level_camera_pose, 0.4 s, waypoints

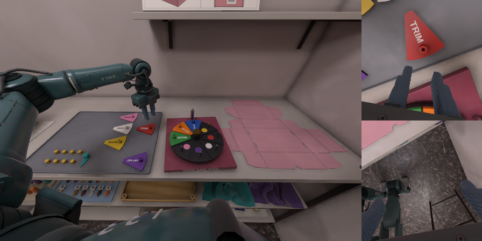R 471 248 118, 0 100 0, 96 0 -27, 110. L -145 344 450, 0 100 0, 59 0 81, 29. Base. Head 16 40. Camera 1300, 0 64 77, 100 0 0
R618562280500600500596500473110 L464586362500600500559500581029 B500500500 E500500

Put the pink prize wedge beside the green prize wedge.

L443590379501600500498500600029
